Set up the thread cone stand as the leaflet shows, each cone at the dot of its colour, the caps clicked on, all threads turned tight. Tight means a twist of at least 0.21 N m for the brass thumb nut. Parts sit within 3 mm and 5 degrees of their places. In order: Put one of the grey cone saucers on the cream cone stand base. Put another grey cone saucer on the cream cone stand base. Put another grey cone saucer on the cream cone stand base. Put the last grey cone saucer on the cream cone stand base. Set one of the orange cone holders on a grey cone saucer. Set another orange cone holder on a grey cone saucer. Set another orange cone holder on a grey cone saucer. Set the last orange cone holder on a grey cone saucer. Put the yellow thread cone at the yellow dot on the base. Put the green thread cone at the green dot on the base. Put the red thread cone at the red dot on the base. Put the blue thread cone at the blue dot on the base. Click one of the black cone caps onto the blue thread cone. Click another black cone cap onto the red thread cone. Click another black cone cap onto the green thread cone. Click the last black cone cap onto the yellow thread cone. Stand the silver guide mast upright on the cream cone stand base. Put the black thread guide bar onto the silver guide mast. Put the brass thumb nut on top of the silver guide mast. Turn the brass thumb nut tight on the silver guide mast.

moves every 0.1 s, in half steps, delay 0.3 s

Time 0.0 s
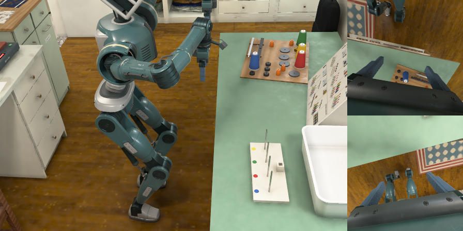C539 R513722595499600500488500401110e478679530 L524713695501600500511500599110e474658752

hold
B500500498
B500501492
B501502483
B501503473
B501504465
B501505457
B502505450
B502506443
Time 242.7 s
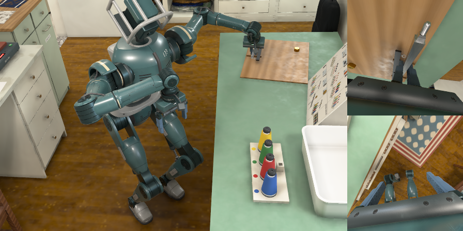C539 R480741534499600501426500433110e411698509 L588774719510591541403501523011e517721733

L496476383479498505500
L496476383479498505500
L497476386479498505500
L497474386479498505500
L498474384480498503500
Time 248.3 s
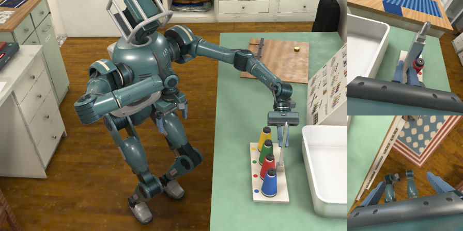C539 R480741534499600501426500433110e411697509 L585753510494560420400500508011e560726623

L502512501
L502512501
L502512501
L502512501
L500514500
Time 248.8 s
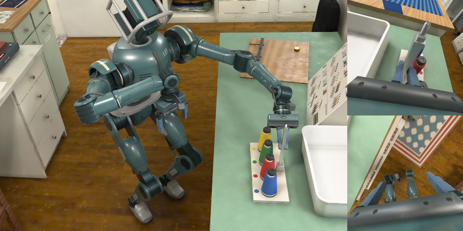C539 R480741534499600501426500433110e411697509 L585756510494560420400500508011e560728623

L500500500500500500500
hold
hold
L500500500501500498500
hold
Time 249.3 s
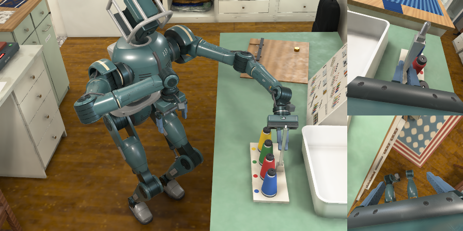C539 R480741534499600501426500433110e411697509 L585757511494560420400500508011e560728623

hold
L502500501501500498523
hold
L500500500
hold
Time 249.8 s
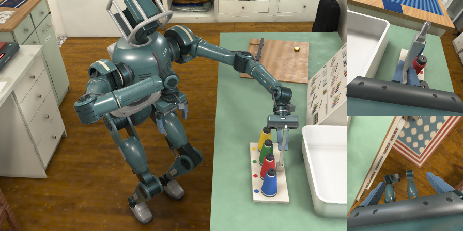C539 R480741534499600501426500433110e411697509 L585757511494560420400500508013e560728623

hold
hold
L500498506
L501490526
L504478553
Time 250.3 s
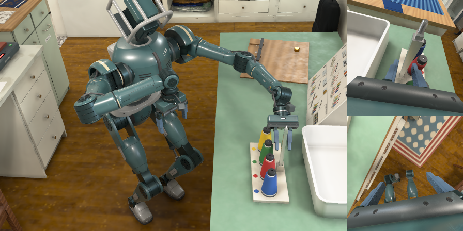C539 R480741534499600501426500433110e411697509 L585757511494560420400501508034e560728623

L509466580
L511458598501500503500
L511456604
L510460606502502501500
L509472610504502499500
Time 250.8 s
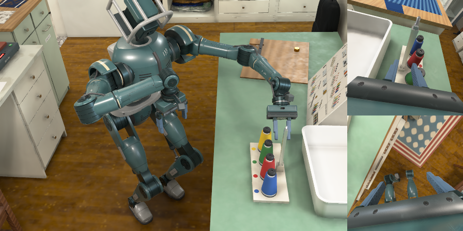C539 R480741534499600501426500433110e411697509 L587751523495560420400501508034e565727635

L507482613508502501500
L507496613511502500500
L509506616513504498500
L509514616513504498500
L509516616513504498500
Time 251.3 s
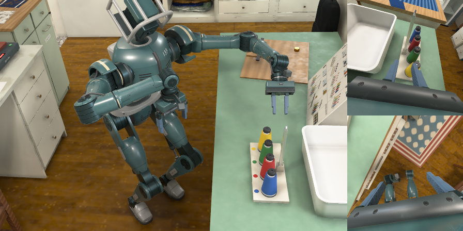C539 R480741534499600501426500433110e410697509 L589743552494563423400501508034e569724661

L506516617515504499500
L506514617515504499500
L509514616513504498500
L509514616513504498500
L509514616513504498500
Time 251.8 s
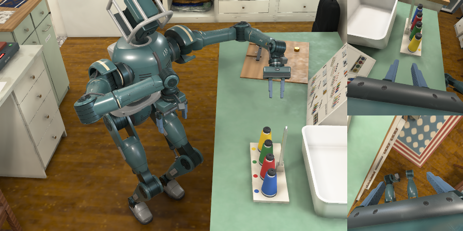C539 R480741534499600501426500433110e411697509 L591747582494572431401502511034e565722685

L507514615513504498500
L509514616513502498500
L509514616515502499500
L509514616515504499500
L507514615513504498500
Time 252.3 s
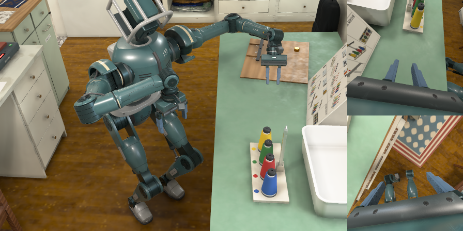C539 R480741534499600501426500433110e411697509 L593750613493580440401502514034e555720704

L507514613513504498500e457492542
L507512613513502498500e459498536
L509512616514502497500
L509514616514504497500
L509514616513504498500
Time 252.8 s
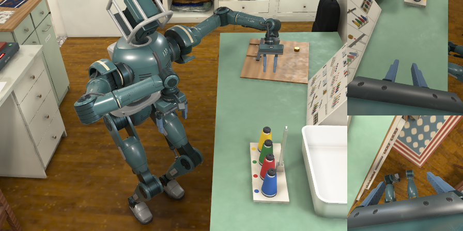C539 R480741534499600501426500433110e411697509 L594754643493587450402502517034e543716718

L509514616513502498500
L508514618515502499500
L508514618516504497500e476498514
L509512616514504497500
L509512614513502498500
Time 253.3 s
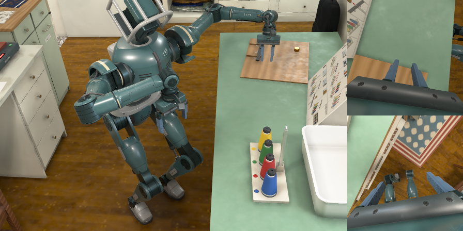C539 R480741534499600501426500433110e411697509 L596757674494592461402502520034e533714725

L509512614513502498500
L509514616514502497500
L508514618514504497500
L508514618515504499500
L509516614513502498500
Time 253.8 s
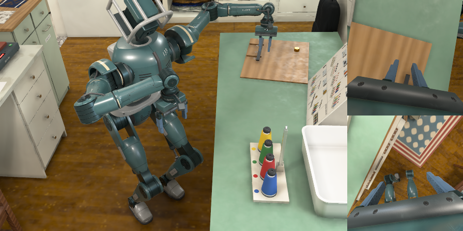C539 R480741534499600501426500433110e411697509 L598760705495596473403501522034e528713728

L511522610511502498500e516508491
L511532609510502497500e528518487
L511540598507502498500
L511540574
L510530548
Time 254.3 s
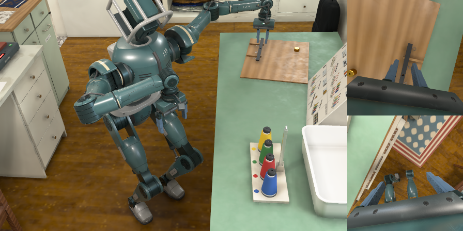C539 R480741534499600501426500433110e411697509 L600765735496599483403500525034e529712727

L506516524
hold
hold
hold
hold
